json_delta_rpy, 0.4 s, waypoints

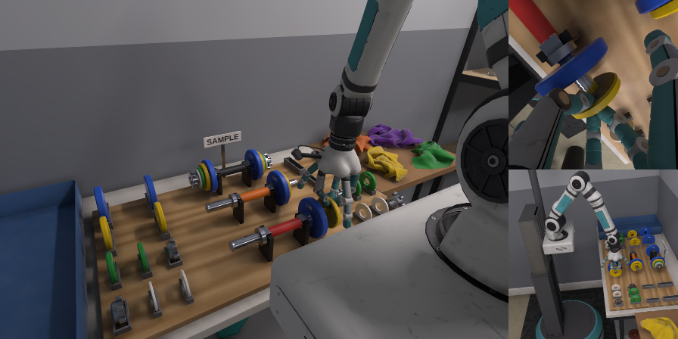R 437 -134 124, 0 3 -100, 1 -100 -3, 8, tips 0 -13 146, 89 -29 145, 7 9 145, -6 9 146, -89 -29 145. Base. Camera -9 324 561, 76 -41 -50, -46 -89 1

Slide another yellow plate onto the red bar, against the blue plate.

{"arm": {"position": {"x": -0.4, "y": -0.2, "z": -0.1}, "rotation": {"roll": 0.1, "pitch": 0.0, "yaw": 0.0}, "grip": 0.00, "thumb": {"thumb_x": 0.0, "thumb_y": 9.0, "thumb_z": -5.5}, "index": {"index_x": -0.3, "index_y": 0.2, "index_z": 0.1}, "middle": {"middle_x": -2.9, "middle_y": -5.5, "middle_z": -3.5}, "ring": {"ring_x": 2.4, "ring_y": -6.6, "ring_z": -4.0}, "little": {"little_x": -0.9, "little_y": 0.0, "little_z": 0.0}}, "base": {"forward": 0.0, "left": -0.2, "turn_left": 0.0}}
